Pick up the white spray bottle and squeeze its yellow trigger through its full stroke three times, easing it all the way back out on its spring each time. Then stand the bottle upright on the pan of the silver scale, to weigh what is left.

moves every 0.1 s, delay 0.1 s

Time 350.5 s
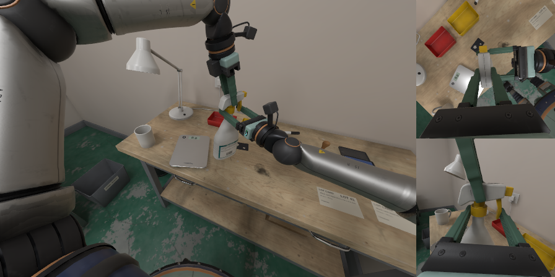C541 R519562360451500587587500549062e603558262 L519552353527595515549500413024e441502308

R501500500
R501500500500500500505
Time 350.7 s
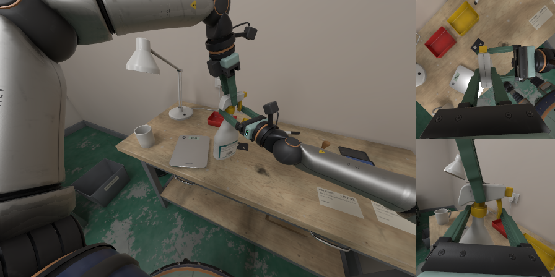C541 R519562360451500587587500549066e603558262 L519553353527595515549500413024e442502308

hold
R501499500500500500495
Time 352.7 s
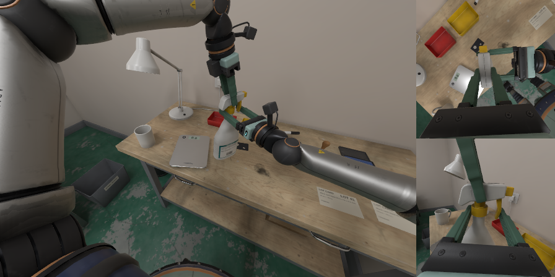C541 R519562360451500587587500549060e603558262 L519552353527595515549500413024e441502308

R502500500500500500506
hold
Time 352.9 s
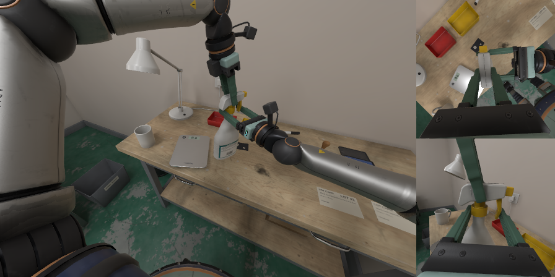C541 R519562360451500587587500549060e603558262 L519552353527595515549500413024e441502308

hold
hold
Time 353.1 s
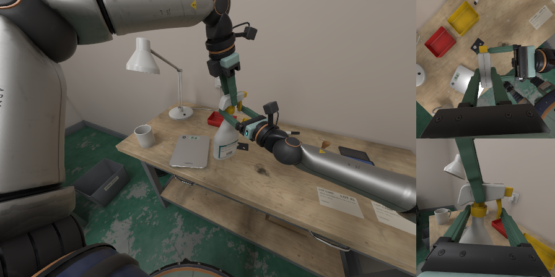C541 R520562360451500587587500549066e603558262 L519553353527595515549500413024e442502308

R501500500500500500505
hold
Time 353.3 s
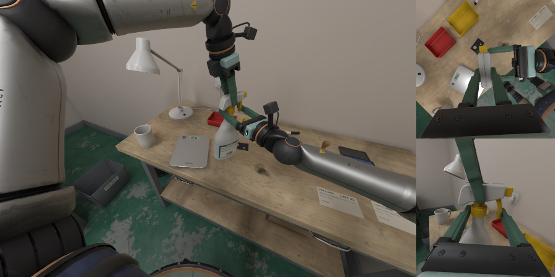C541 R520562360451500587587500549070e603558262 L519553353527595515549500413024e442502309

hold
hold
R503499493500500500504
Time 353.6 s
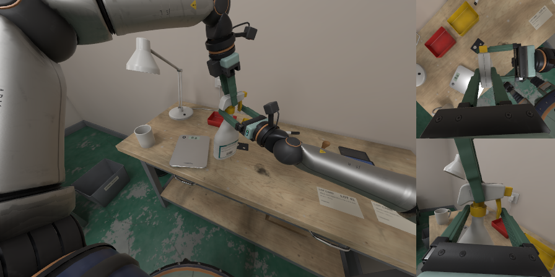C541 R520562360451500587587500549071e603558262 L519553353527595515549500413024e442502308

R508499485500500500506
R512499477
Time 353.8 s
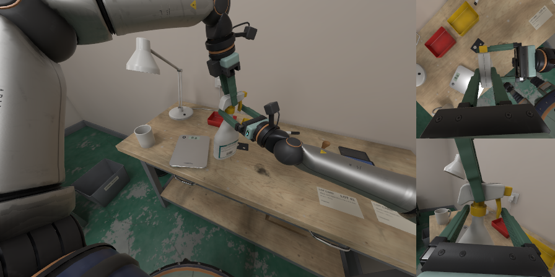C541 R520562359451500587587500549075e604558261 L519553353527595515549500413024e442502308

R515500472 L499497499
R517500469 L493498502500497500500
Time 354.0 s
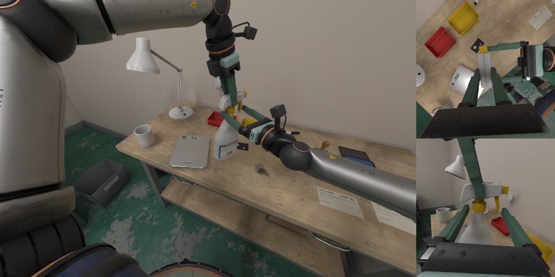C541 R523562355451500587587500549077e608558258 L519552353527595515549500413024e442502308

R517500469 L484498505500493500500
R514500473 L474499508500489500500e481504500
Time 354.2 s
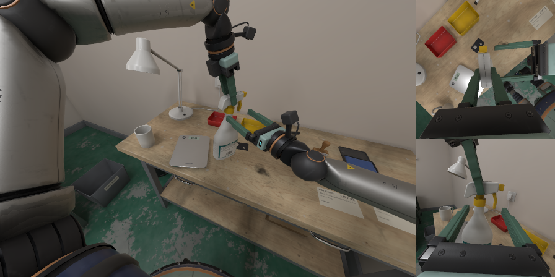C541 R527562348451500587587500549077e613558252 L518553354527595516550500414024e441502308

R511499478501500500503 L468499510500486500500e476506500
R508499484 L466500511500485500500e476506499
